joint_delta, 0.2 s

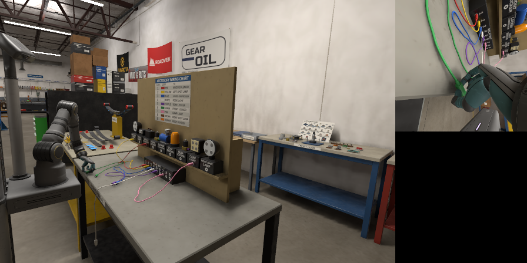R joints -46 32 16 117 -41 72 124, 268 196 888, -27 -31 -91, 75 -66 0, 4, tips 15 26 90, 15 49 91, 6 37 54. Torso joints 582. Base. Camera -27 -1240 1383, 64 76 -15, 77 -64 4

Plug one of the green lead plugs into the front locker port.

R535455494479503531413496t501505499i501495497m500501499 B500500500
